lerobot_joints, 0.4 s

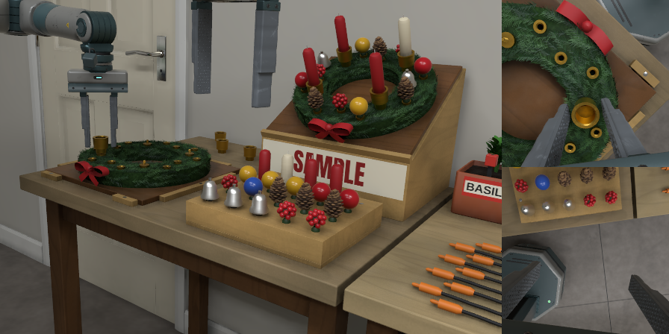R joints -19 124 26 120 -60 77 -140, 456 -394 269, 0 0 -100, 0 -100 0, 128. L joints 90 42 -94 123 -92 87 147, 498 176 79, 0 0 -100, -91 41 0, 46. Torso joints 617. Base. Camera 37 -976 358, 60 76 -26, 79 -61 4
{"right_j1.pos": -19.3, "right_j2.pos": 124.3, "right_j3.pos": 25.8, "right_j4.pos": 120.2, "right_j5.pos": -60.4, "right_j6.pos": 76.5, "right_j7.pos": -139.8, "right_grip.pos": 100, "left_j1.pos": 90.2, "left_j2.pos": 42.1, "left_j3.pos": -94.1, "left_j4.pos": 123.1, "left_j5.pos": -92.3, "left_j6.pos": 86.7, "left_j7.pos": 146.7, "left_grip.pos": 36, "t1.pos": 616.9, "forward.pos": 0.0, "left.pos": 0.0, "turn_left.pos": 0.0}

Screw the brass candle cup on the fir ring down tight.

{"right_j1.pos": -19.3, "right_j2.pos": 124.3, "right_j3.pos": 25.8, "right_j4.pos": 120.2, "right_j5.pos": -60.4, "right_j6.pos": 76.5, "right_j7.pos": -139.8, "right_grip.pos": 100, "left_j1.pos": 89.7, "left_j2.pos": 42.1, "left_j3.pos": -93.4, "left_j4.pos": 123.0, "left_j5.pos": -92.3, "left_j6.pos": 87.3, "left_j7.pos": 163.1, "left_grip.pos": 5, "t1.pos": 616.9, "forward.pos": 0.0, "left.pos": 0.0, "turn_left.pos": 0.0}
